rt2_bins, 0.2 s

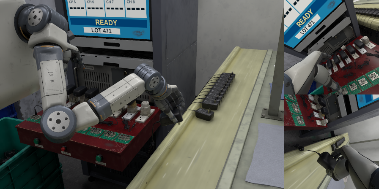R 268 -461 843, 19 -43 -88, 92 40 0, 34, tips 15 25 124, 21 74 125, 4 74 126, -13 70 122, -28 70 109. L 384 32 915, 0 0 -100, -100 0 0, 96, tips 15 12 123, 21 -106 124, 4 -106 125, -13 -107 122, -28 -104 102. Camera -508 -741 1287, 82 41 -40, 43 -90 -5

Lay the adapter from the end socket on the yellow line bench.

0 112 111 99 127 127 106 204 128 128 128 128 128 128 128 128 128 128 128 128 128 128 128 128 128 128 128 128 128 0 128 128 128 128 128 128 128 128 128 128 128 128 128 128 128
